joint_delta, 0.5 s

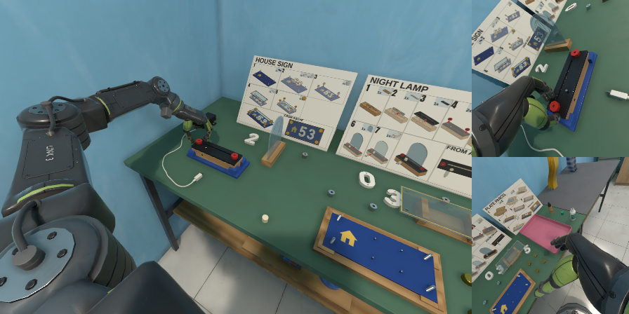R joints 78 114 -36 138 -82 76 -65, 322 -362 1107, 55 52 -65, 47 -84 -27, 96, tips 15 -12 123, 21 106 124, 4 106 125, -13 107 122, -28 104 102. L joints 92 77 -101 63 126 -60 -60, 482 549 851, 0 0 -100, -83 56 0, 35, tips 16 -22 124, 23 -72 125, 6 -72 125, -10 -41 65, -22 -40 58. Torso joints 329. Base. Head 39 41. Camera 85 54 1306, 59 47 -66, 63 -78 0

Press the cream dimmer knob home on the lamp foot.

L547506528510453443546501t500500501i501499499m500499500r500500501l501501501 B500500500
